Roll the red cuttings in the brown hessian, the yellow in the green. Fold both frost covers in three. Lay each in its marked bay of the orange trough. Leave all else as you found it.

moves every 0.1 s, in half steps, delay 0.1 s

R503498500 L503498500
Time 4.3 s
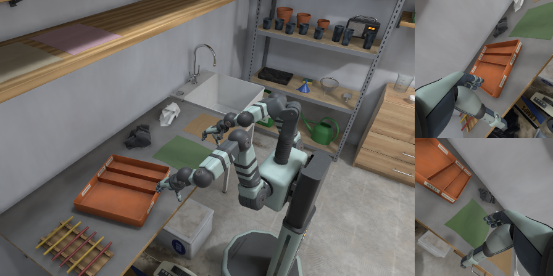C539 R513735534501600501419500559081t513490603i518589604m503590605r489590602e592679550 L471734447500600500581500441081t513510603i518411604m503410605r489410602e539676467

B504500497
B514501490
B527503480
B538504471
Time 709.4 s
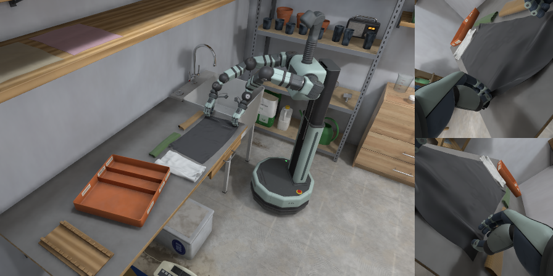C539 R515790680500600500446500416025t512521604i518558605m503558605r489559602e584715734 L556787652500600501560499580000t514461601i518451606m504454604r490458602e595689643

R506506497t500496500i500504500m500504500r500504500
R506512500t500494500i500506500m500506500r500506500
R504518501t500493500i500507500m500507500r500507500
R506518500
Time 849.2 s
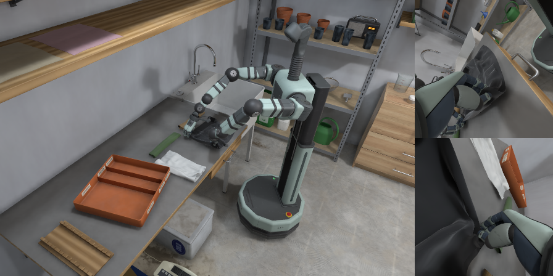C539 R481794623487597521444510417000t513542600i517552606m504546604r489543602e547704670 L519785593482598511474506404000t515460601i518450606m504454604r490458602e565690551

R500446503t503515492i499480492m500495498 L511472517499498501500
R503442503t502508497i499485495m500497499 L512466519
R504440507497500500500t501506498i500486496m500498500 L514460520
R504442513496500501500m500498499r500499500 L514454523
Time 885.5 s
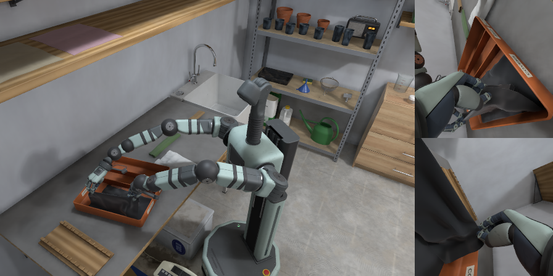C539 R375771479464590478463464415000t514541602i520551607m503545605r489542602e462718543 L422768467459589479514483402000t515460601i518450606m504454604r489458603e509697445

R510516507504500499500 L507514507504502499500
R506516503504500499500 L506516503504500499500
R504516501504500499500 L504516501504500499500
R506514500 L504514501
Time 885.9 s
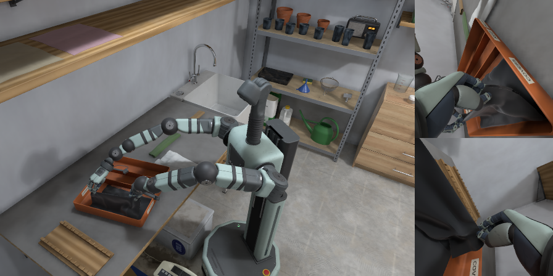C539 R375774482465592481462467414000t514541602i520551607m503545605r489542602e462718544 L423771469460590482513486402000t515460601i518450606m504454604r489458603e509699444

R506508500 L504508501501500501500
R506502500 L506504500501500501500
L504500499
R506498500
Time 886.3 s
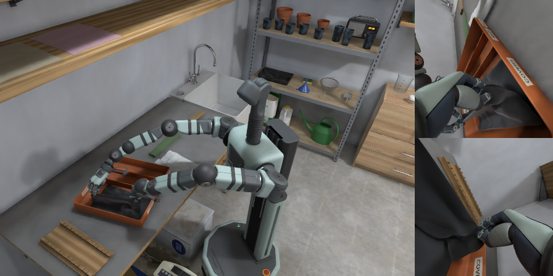C539 R375777482465592482462468413000t514541602i520551607m503545605r489542602e462720543 L423774470460590483513487402000t515460601i518450606m504454604r489458603e508701444

hold
hold
hold
R507496502
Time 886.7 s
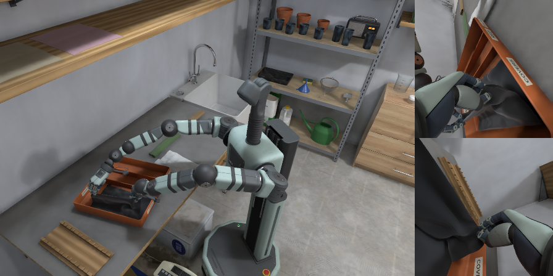C539 R375777482465592482462468413000t514541602i520551607m503545605r489542602e462720543 L423774469460590483513487402000t515460601i518450606m504454604r489458603e508701444

hold
L503498500
hold
hold
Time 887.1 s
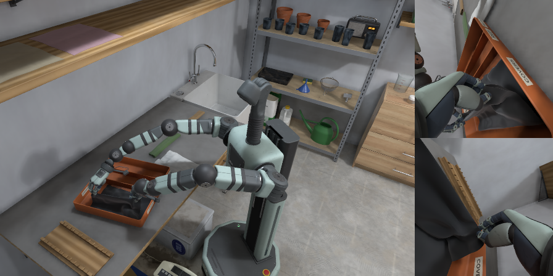C539 R376777482465592482462468413000t514541602i520551607m503545605r489542602e462720544 L423774470460590483513487402000t515460601i518450606m504454604r489458603e508701444

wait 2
R507502504503500500500 L506500503501500499500
R508506509504500499500 L507504507
R507508513504502496500 L508508511504502499500
R508510517504502496500 L508512514506502497500
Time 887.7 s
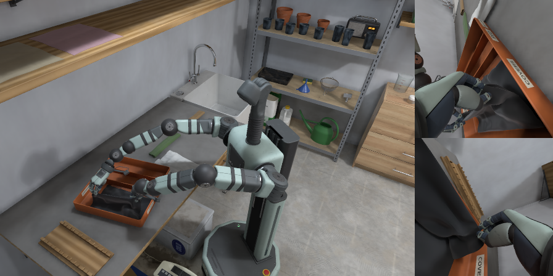C539 R376778483466593484461470413000t514541602i520551607m503545605r489541602e462719544 L423775471461591484512488401000t515460601i518450606m504454604r489458603e508702444

R510512519506500497500 L508512514506500497500
R508512520507500496500 L510512519507500496500
R510514521507500496500 L511512520507502496500
R510514521507502496500 L510514519506502497500
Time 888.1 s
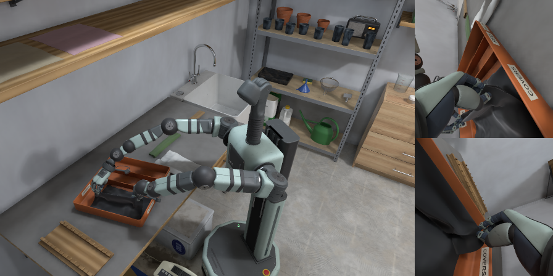C539 R377781488469594488460475412000t514541602i520551607m503545605r489542602e462719545 L425778475464593489511493401000t515460601i518450606m504454604r489458603e507704444

R510512521509502497500 L510514519507502499500
R511510520507502499500 L511512520509502497500
R511512520507500499500 L511510520509500497500
R511510520507500499500 L510512521507500499500
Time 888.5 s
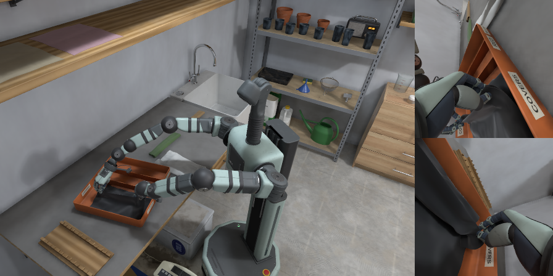C539 R378785492471595493458481411000t514541602i520551607m503545605r489542602e462717547 L426781479466594495509498400000t515460601i518450606m504454604r489458603e506708444

R510512521509502497500 L510512521507502499500
R510510521509502497500 L510510521510502499500
R511510520509500497500 L512510521510500499500
R510510521510502499500 L511510520509500497500
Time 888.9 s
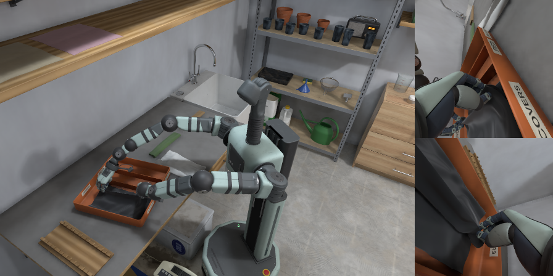C539 R380788497472596499458487410000t514541602i520551607m503545605r489541602e462716548 L427784484467594501509504400000t515460601i518450606m504454604r489458603e505711444

R510510521510502499500 L511510520509502497500
R510508519509500497500 L510510519509502497500
R510508516506500497500 L507506516507502499500
R507506510504502499500 L508506511506500500500
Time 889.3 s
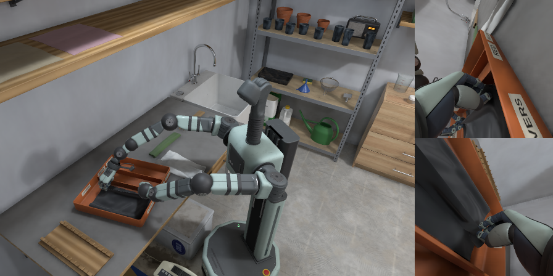C539 R381790502474596506457494410000t514540602i520551607m503545605r489542602e462715549 L428787489469595507508510401000t515460601i518450606m504454604r489458603e505714444

R506502506 L506502506
R506498500503500500500
hold
hold
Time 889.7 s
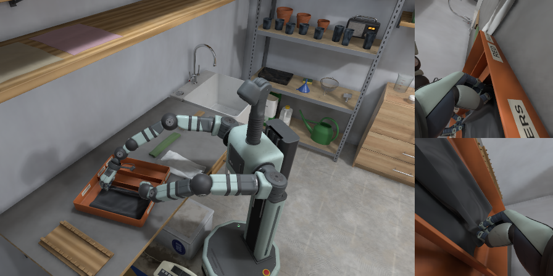C539 R381791503475596508456496410000t514540602i520551607m503545605r489542602e462714549 L429788490469595508508511401000t515460601i518450606m504454604r489458603e505716444

R503496500 L504498499
hold
R504500501 L504500501504502499500
R504504507504498499500 L506504503511504497500
R506506509507498499500t500508496m500497498 L506506503513502496500t501481490i498520492m499507497
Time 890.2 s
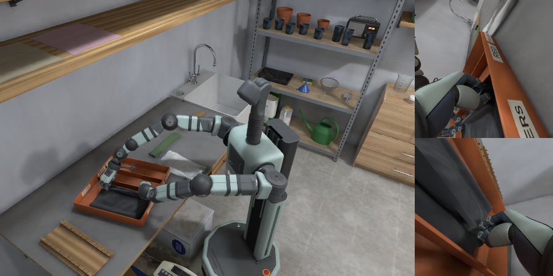C539 R381791504475596508456496410000t514540602i520551607m503545605r489541602e462714549 L429788490470595511507513401000t515460601i518450606m504454604r489458603e505716444

R506504506507498499500t500501499i498491496m500499499r500502500 L504504501509502497500t500487494i498516494m499505498
Rt499492502i498497498m500503500r500507500 Lt500489495i498514495m500504498r500500499
Rt499489503i498500499m500505501 L506498500503500500500t499497499i499509497m500500499r500496500
R503498500t499488503r500507500 L504498499t498507502i501502499m500497500r500493500
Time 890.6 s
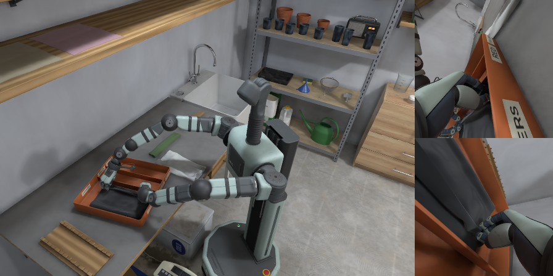C539 R381792505475596512458500409000t513536603i518549605m503547605r489545602e462714548 L429789491471594516506518402000t514461602i517450606m503454605r489458602e505721443

Lt498510503i501500500m500496501r500493500
Rt500497500m500501500 Lt498511503i501500499r500495500
hold
Rt500499500i500502500m500502500r500503500 Lt500505500i500497500m500497500r500497500
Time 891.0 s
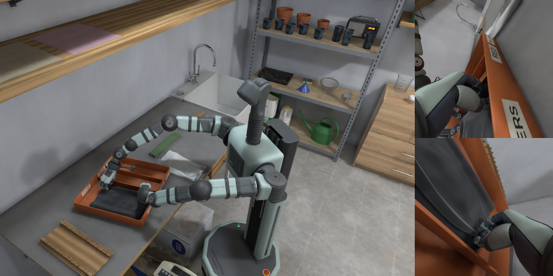C539 R381792505475596512458500409010t513527605i517550605m503550606r489550602e462715548 L429789491471594517506519402008t512471605i518451605m503450605r489450602e505722442

Rt500498500i500503500m500503500 L504496499m500497500r500497500
R504498499 Li500497500r500497500
hold
Rt500498500i500502500m500502500r500502500 L504498499t500502500i500497500m500498500r500497500
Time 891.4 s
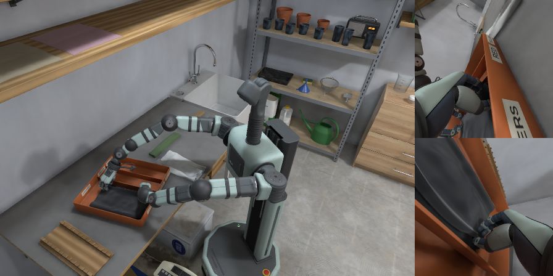C539 R381792505475596512458500409014t513526605i517553605m503553605r489553602e462715548 L429789491471594517506519402014t512474604i518448605m503447605r489447602e505721442

R504496499t500497500i500503500m500503500r500503500 L503498497t500503500i500497500m500497500r500497500
Rr500503500 Lm500497500
hold
R504498499
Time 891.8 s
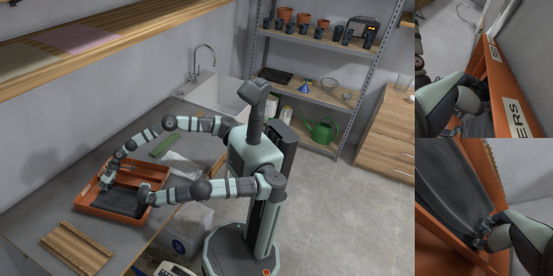C539 R381792505475596512458500409020t512523605i517556605m503556605r489556602e462715548 L429789490471594517506519402020t512477604i518445605m503444605r489444602e505722442

hold
R504496499t500497500i500503500m500502500r500503500 L506496500t500503500i500497500m500497500r500497500
R506490500m500503500 L504492499
R506478500m500502500r500502500 L504482499t500503500i500496500
R504466501t500498500i500502500m500502500r500502500 L504470501t500503500i500496500m500498500r500498500
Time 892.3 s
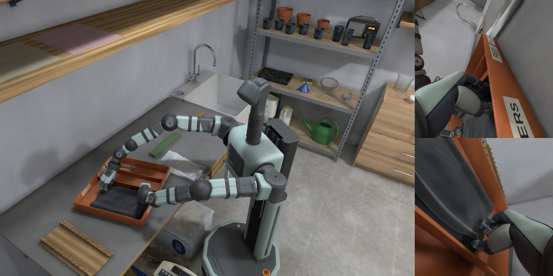C539 R381791504476596512458500409025t512521605i517558605m503558605r489559602e462714548 L429788490471594517506519402024t512479604i518443605m503442605r489441602e505721442

R506458503t500498500i500502500m500502500 L504462501m500498500r500498500
R507458504t500497500i500502500m500503500r500502500 L506460500t500502500m500498500r500498500
R507458504i500502500r500502500 L506460500499500501500t500503500i500498500m500497500r500497500
R506458506499500501500t500497500i500502500m500503500r500503500 L507462502
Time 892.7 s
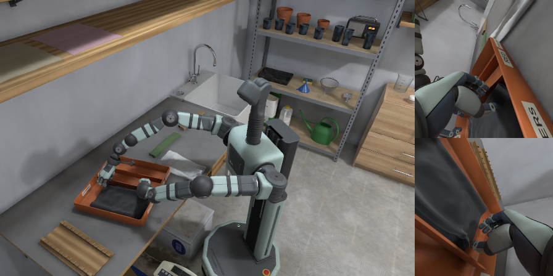C539 R382783505475596512458500409029t512518605i517560605m503561606r489561602e463709549 L429780491471594517506519402030t512482604i518439605m503440605r489439602e505716442

R508458509497500500500i500502500 L508462500496500501500t500503500i500497500m500497500r500497500
R511460511497500500500t501497500i500503500m500502500r500503500 L511462500494498500500
R513462513496500501500 L513462502493498501500t501503500i500497500m500497500r500497500
R511464514496500501500t500497500i500502500m500502500r500502500 L513464502494500503500m500498500r500498500
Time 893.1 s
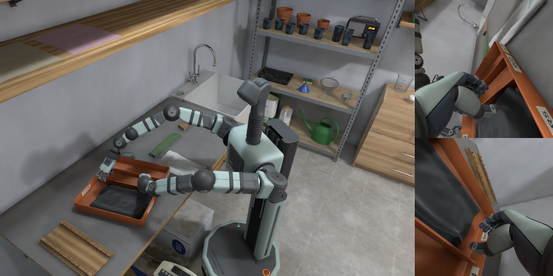C539 R383774508475596509458498409035t513515605i518564605m503563606r489564602e465701554 L431771491470595512507515401036t512485604i518436605m503436605r489436602e507705442

R510468513496498501500t500498500i500502500m500502500r500502500 L510468502494500503500
R510476510 L508476500496498501500
R508484506499500501500t500499500 L507484499497498500500t500501500
hold
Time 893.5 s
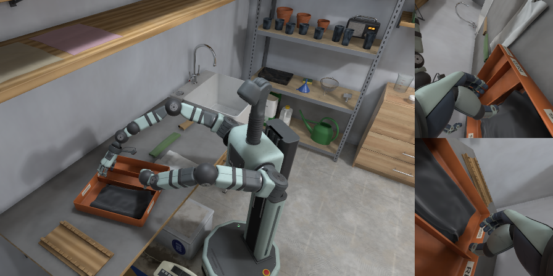C539 R384769510474596507458495409039t513514605i518565605m503565606r489566602e467698557 L432766492469595509507512401039t513486604i518435605m503435606r489434602e509700443

hold
hold
hold
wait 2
R501496499
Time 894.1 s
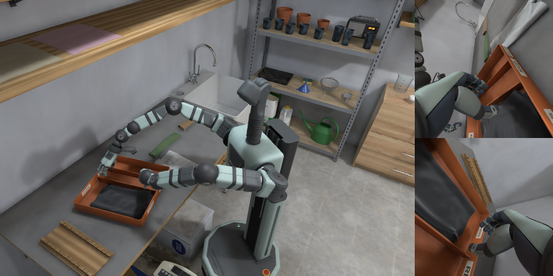C539 R384769510474596507458495409039t513513605i518565605m503565606r489566602e467697558 L432766492469595509508512401039t513487604i518435605m503435606r489434602e509699443

hold
hold
hold
B499499496
B496496484
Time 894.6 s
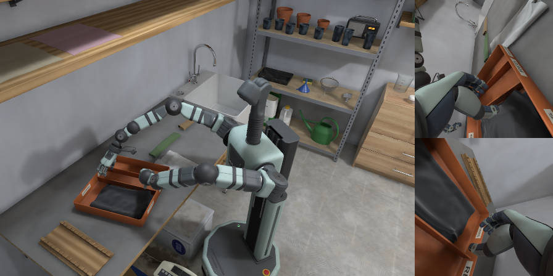C539 R384769510474596507458495409039t513513605i518565605m503565606r489566602e467697558 L432766492469595509507512401039t513487604i518435605m503435606r489434602e509699444

R504498501 L504498501 B491492467
B486488452
B483486441
B481484435
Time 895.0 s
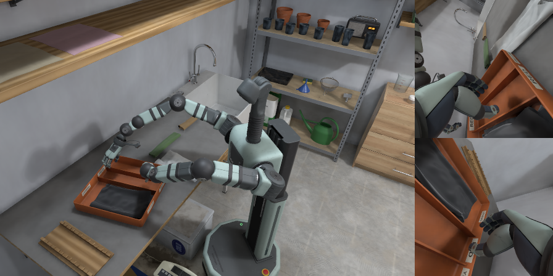C539 R387769530475596510450496413039t513513605i518565605m503565606r489566602e474697571 L433766508470595512499512401039t513487604i518435605m503435606r489434602e505698453

B481484434
B483486439
B486488449
B490491463
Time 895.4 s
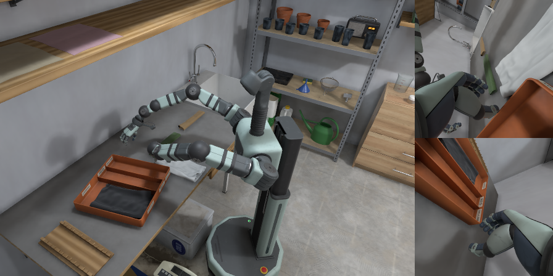C539 R402769580477596514433495426040t513513605i518565605m503565606r489566602e496697603 L442766549473595518478512403039t513487604i518435605m503435606r489434602e500699481

B494495480
hold
hold
hold
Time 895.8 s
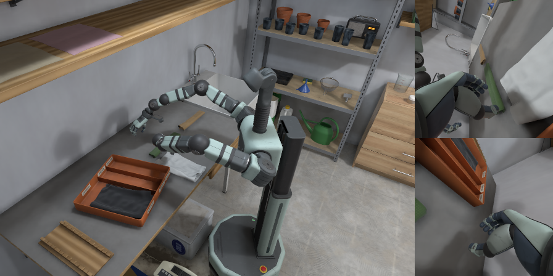C539 R407769591478596515429495430040t513513605i518565605m503565606r489566602e501697607 L445766558474595519473512405039t513487604i518435605m503435606r489434602e500699485

R504498501
hold
hold
hold
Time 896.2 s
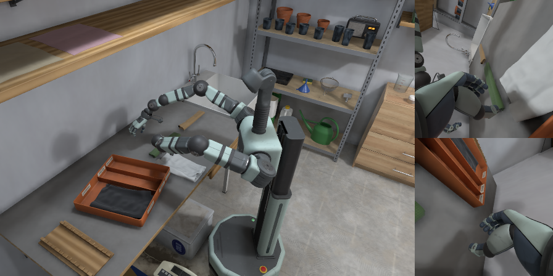C539 R406769591478596515429495430040t513513605i518565605m503565606r489566602e501697607 L445766557474595519473512405039t513487604i518435605m503435606r489434602e500699485

hold
hold
hold
R516498488500496497500 L514498489499500499500
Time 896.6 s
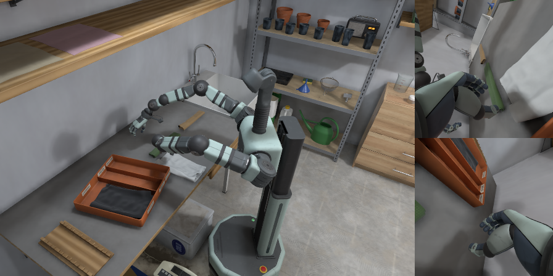C539 R406769591478596515429495430040t513513605i518565605m503565606r489566602e501697607 L445766557474595519473512405039t513487604i518435605m503435606r489434602e500699485

R526498475499492493500i500501500m500501500 L529498478499500496500i500499500m500499500r500499500
R537496461497488491500 L542498465497500494500
R546498450499486490500t500499500r500501500 L550498457497502494500t500501500
R550498446497484489500 L556500454497502494500
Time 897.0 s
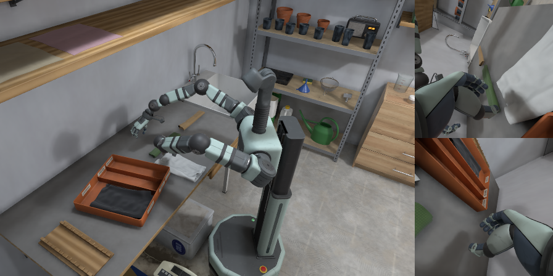C539 R411769586481597513433497426040t513513605i518566605m503566606r489566602e502695607 L450766554477596518473511404040t513487604i518434605m503434606r489434602e502694482

R552500444497484489500 L557500453496502493500
R550500443499486490500 L557502453496502493500
R552502441499488490500 L557504453497500494500r500499500
R553502443499492493500 L557506453499500496500
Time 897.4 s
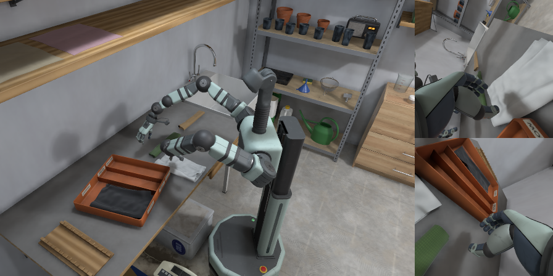C539 R422769575488599510442501419041t512512605i518566605m503566606r489567602e504689606 L462767544481597516472510405041t513488604i518434605m503434606r489434602e506685476

R553504443499496496500 L557508453
R552510444 L557518456
R549516447 L553530457
R542524454 L546538461
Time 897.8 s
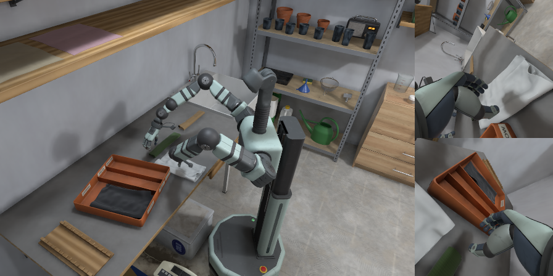C539 R433771562491599509445503417041t512512605i518566605m503566606r489567602e506685604 L474770534483597515472510405041t513488604i518434605m503434606r489433602e510678471

R535528461 L539544468
R527526471e490512496 L531540475
R520518478500498500500 L524528482
R513508487 L514516492
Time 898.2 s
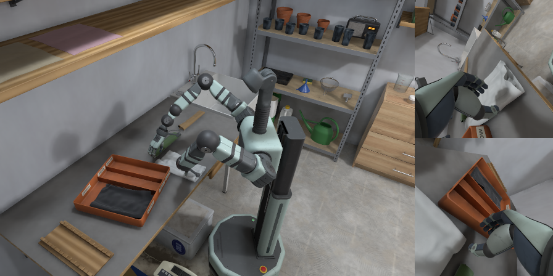C539 R440776554491599509445503417041t512512605i518566605m503566606r489567602e505685603 L482779527483597516472510405041t513488604i518434605m503434606r489433602e509680468

hold
hold
L501498499
hold
hold
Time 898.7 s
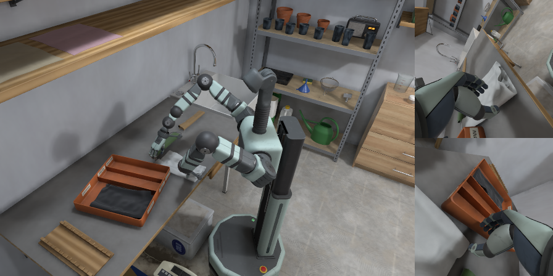C539 R442777553491599509445503416041t512512605i518566605m503566606r489567602e505685602 L484781526483597515472510405041t513488604i518434605m503434606r489433602e508681468

R501500501
L500498500
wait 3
R503500500t500498500i500502500m500502500r500502500 L503500500t500502500i500498500m500498500r500499500
R504504499 L504504501
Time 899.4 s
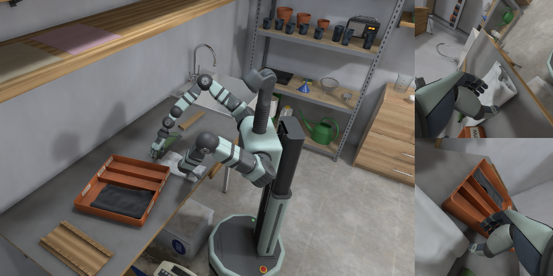C539 R442778553491599509445503416041t512512605i518566605m503566606r489567602e505685603 L484781526483597515472510405041t513488604i518434605m503434606r489433602e508681468

R506508500t500497500i500503500m500503500r500503500 L506506503t500503500i500497500m500497500r500497500
R506510500t500497500i500503500m500503500r500503500 L507508504t500503500i500497500m500497500r500497500
R504510501 L507508504500500497500
R503510500 L508506503
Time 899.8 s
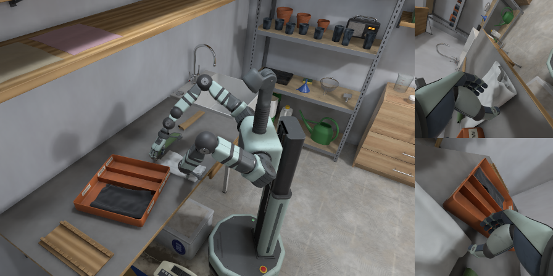C539 R442779553491599509445503416047t512510605i518569605m503569606r489570602e504686603 L484782527483597515472510405047t513490604i518431605m503431606r489430602e508682469

R503510500499502501500t500499500i500501500 L506506500500500500500t500501500i500499500m500499500r500499500
R504510499 L503508500t500501500
R504510499500500500500 L503508500
R503510500 L503506500
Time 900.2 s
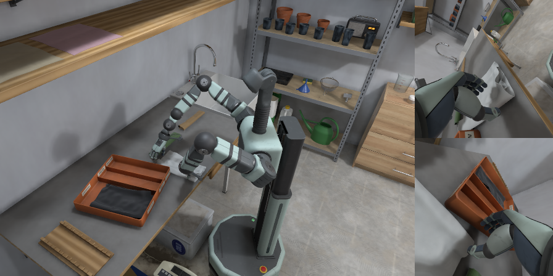C539 R442782553491599508445502417049t512508605i518571605m503570606r489571602e504687603 L485784528484598515472510405049t513492604i518430605m503429605r489429602e507683469

R503510500 L503506500
R501508499 L503506500
R501510499 L504506499
R501510499 L503506497
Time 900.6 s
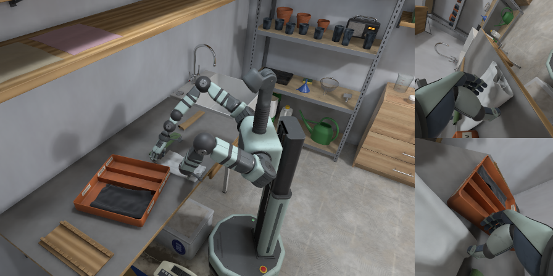C539 R442784553491599508445502416050t512508605i518571605m503570606r489571602e503689603 L485786528484598515472510405050t512492604i518430605m503429605r489429602e506684470

R503510500 L501506499
R501508499 L501506499
R501510499m500501500 L503506500
R503510497 L503506500
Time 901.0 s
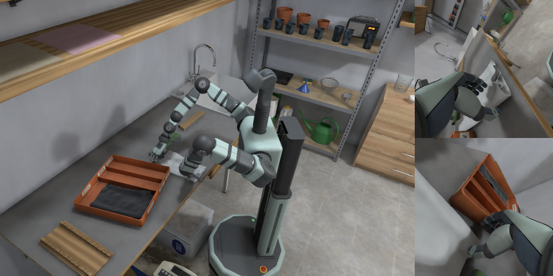C539 R442787553491599508445502417049t512508605i518571605m503570606r489571602e502691603 L485788528484598515472510405050t512492604i518430605m503429605r489429602e505686470

R501498499 L501498499
Rm501502500 L500496497
Rm501502500
Rm501502499
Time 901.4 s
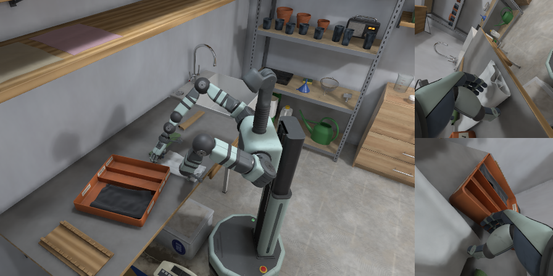C539 R442787554491599508445502417049t512508605i518571605m503570606r489571602e502691603 L485788528484598515472510405050t512492604i518430605m503429605r489429602e505686470

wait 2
R504498496m501503500
R506498497
R506498500 L503502497
R504498504m501503501 L503504497
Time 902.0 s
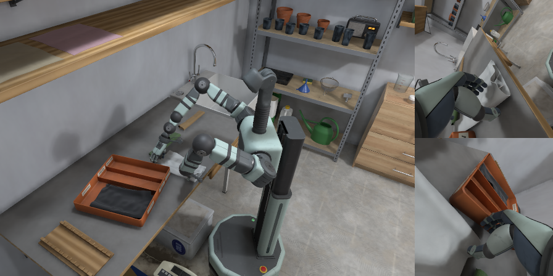C539 R442787554491599508445502417050t512508605i518571605m504570605r489571602e502691603 L485788528484598515472510405050t512492604i518430605m503429605r489429602e505686470

R506500509m500503501 L501506499
R504502507m499500500 L501506499
R503506503m499498500 L501508499
R503510500 L501508499
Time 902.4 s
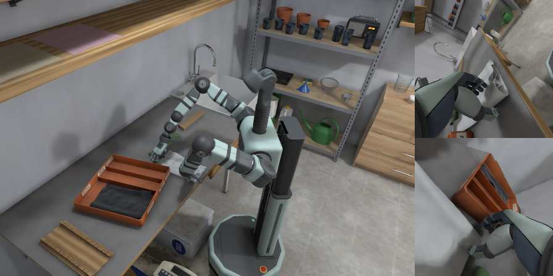C539 R443788555491599508445502416051t512508605i518571605m504573605r489571602e502691604 L485790528484598515472510405050t512492604i518430605m503429605r489429602e504687470

R503510500 L501506499
R503510500
R501510499 L501502499
R501510499 L503502500
